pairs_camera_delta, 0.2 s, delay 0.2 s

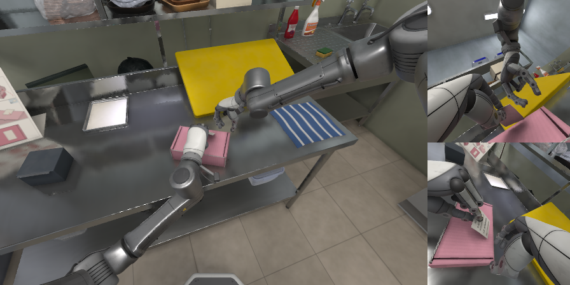R 52 -64 747, 8 70 71, -78 -40 48, 36, tips 14 25 134, 26 77 136, 7 77 135, -11 43 72. L -30 -40 703, 12 -25 96, -8 96 26, 0, tips 17 -40 133, 19 -52 134, 7 -48 68, -11 -47 60. Base. Head 0 49. Camera 1478, 0 -66 -75

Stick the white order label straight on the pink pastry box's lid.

R: position x=-19 y=+11 z=-2 grip=+1 thumb thumb_x=+0 thumb_y=+1 thumb_z=+0 index index_x=+0 index_y=-1 index_z=-1 middle middle_x=+0 middle_y=+0 middle_z=+1 ring ring_x=+0 ring_y=+0 ring_z=-1 | L: position x=+0 y=+7 z=+5 rotation rx=-2.0 ry=+2.2 rz=-6.6 thumb thumb_x=+1 thumb_y=-12 thumb_z=-4 index index_x=+2 index_y=+10 index_z=-5 middle middle_x=+0 middle_y=+1 middle_z=+1 ring ring_x=+0 ring_y=+1 ring_z=+0 | base forward=+0 left=+0 turn_left=+0.0 | head pan=+0.2 tilt=+0.0
